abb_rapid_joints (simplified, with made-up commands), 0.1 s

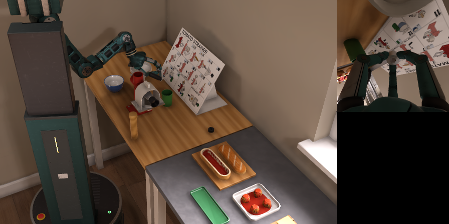R joints 58 20 96 -28 -105 5, 252 -503 995, -3 -85 -52, 45 -48 75, 20, tips 0 -18 152, 16 9 151, -16 9 151. Torso joints 765. Base. Camera -1753 -384 2335, 77 -7 -63, -9 -100 0
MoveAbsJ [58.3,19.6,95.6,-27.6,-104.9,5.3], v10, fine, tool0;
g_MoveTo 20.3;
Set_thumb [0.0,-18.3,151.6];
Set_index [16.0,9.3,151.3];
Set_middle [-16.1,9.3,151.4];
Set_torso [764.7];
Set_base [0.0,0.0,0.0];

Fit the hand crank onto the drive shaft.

MoveAbsJ [53.7,15.5,99.2,-29.4,-100.6,26.0], v200, fine, tool0;
g_MoveTo 4.9;
Set_thumb [0.0,-0.1,142.4];
Set_index [-6.9,-3.7,137.3];
Set_middle [6.8,-4.7,136.4];
Set_base [0.2,0.0,0.0];
